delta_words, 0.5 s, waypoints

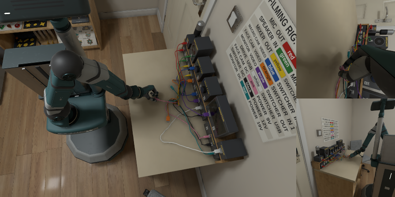R 84 963 394, 60 72 -35, 50 0 87, 0, tips 15 36 124, 16 57 125, 7 45 62. Base. Camera 996, 3 92 38, 100 -4 0

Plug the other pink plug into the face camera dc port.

R right 11 down 5 away 6 tipaway 5 cw 6 tipleft 7t501509497i502490496m500500500 B500500500
